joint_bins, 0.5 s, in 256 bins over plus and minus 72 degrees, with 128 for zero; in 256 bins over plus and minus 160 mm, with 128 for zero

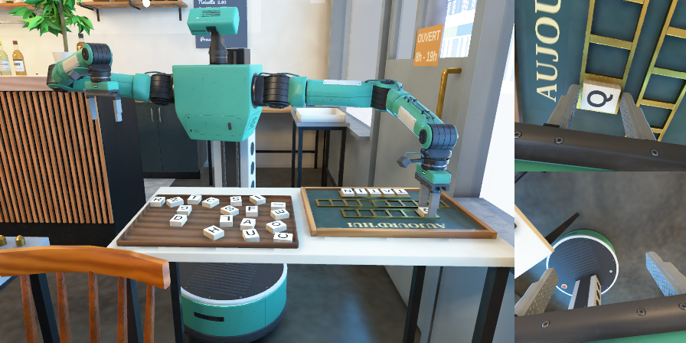R joints 108 70 -84 133 -70 102 -104, 387 -299 255, 0 0 -100, -18 -98 0, 110. L joints 105 93 -117 78 92 -78 -91, 421 760 33, 0 0 -100, -97 -22 0, 51. Torso joints 567. Base. Camera 1423 530 429, -92 -25 -30, -26 97 -1

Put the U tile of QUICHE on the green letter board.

128 128 128 128 128 128 128 255 130 129 132 130 126 123 129 118 128 128 128 128
